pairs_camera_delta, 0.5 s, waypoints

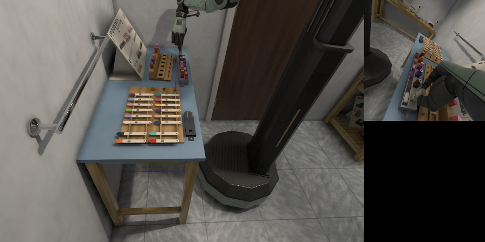R -11 -479 1288, -6 72 69, -23 67 -71, 7, tips 19 37 148, 21 74 150, 8 53 89, -14 48 79. Base. Camera 1415, 6 -72 -69

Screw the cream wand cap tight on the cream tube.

position x=+0 y=+0 z=+2 rotation rx=-2.0 ry=+23.0 rz=+22.0 grip=-7 thumb thumb_x=+2 thumb_y=+11 thumb_z=-3 index index_x=+2 index_y=-12 index_z=-4 middle middle_x=+0 middle_y=+0 middle_z=-4 ring ring_x=+0 ring_y=+0 ring_z=-4 | base forward=+0 left=+0 turn_left=+0.0
